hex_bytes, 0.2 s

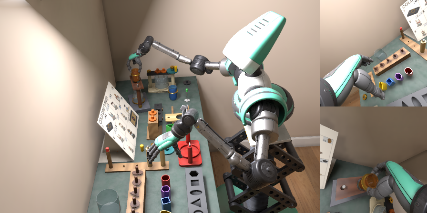R -229 970 1931, -1 100 0, -91 0 41, 41, tips 15 19 124, 23 75 125, 6 75 125, -10 43 56, -22 42 51. L -47 917 1043, 0 100 0, 100 0 0, 96, tips 15 12 123, 21 -106 124, 4 -106 125, -12 -107 122, -28 -104 102. Base. Camera 1226, -4 54 84, 100 8 0

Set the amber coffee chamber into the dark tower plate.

80480383D800800800BA7800800800800800800800800800800800800800800800800800800800800800000800800800800800800800800800800800800800800800800800800
